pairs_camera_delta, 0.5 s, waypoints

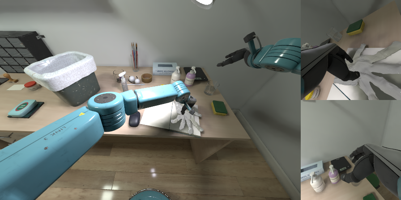R 351 -185 478, -40 2 92, 76 -56 34, 59, tips 16 14 124, 21 94 126, 4 81 125. L 211 63 593, -1 69 73, -80 43 -41, 22, tips 16 -21 124, 16 -72 125, 6 -44 71. Camera 1244, 0 -69 -72

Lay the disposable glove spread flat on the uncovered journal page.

R: grip=+1 thumb thumb_x=-1 thumb_y=+0 thumb_z=+0 index index_x=+0 index_y=+0 index_z=+0 middle middle_x=+0 middle_y=+0 middle_z=+0 | L: position x=+0 y=-12 z=-12 grip=-1 thumb thumb_x=+0 thumb_y=+0 thumb_z=+0 index index_x=+0 index_y=+0 index_z=+0 middle middle_x=+0 middle_y=+0 middle_z=+2
